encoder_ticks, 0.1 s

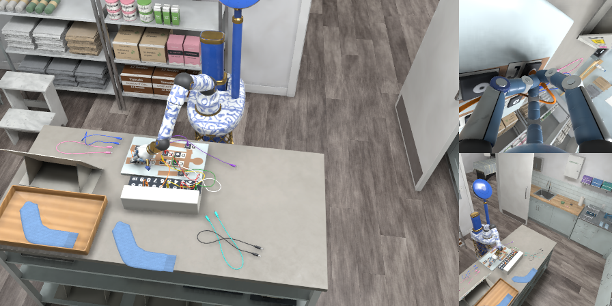R joints 16 43 -5 100 -64 47 128, 486 -341 46, -10 -71 -70, -10 -69 71, 0, tips 0 -1 141, 9 4 145, -11 2 145. Torso joints 527. Base. Camera 1857 306 1796, -64 -6 -76, -11 99 1
2235,2538,1995,3186,1324,2587,3507,0,0,-1,141,9,4,145,-11,2,145,527,0,0,2048

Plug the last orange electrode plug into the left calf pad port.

2234,2539,1994,3187,1323,2587,3509,26,0,12,131,-21,-11,120,19,-12,120,527,0,0,2048
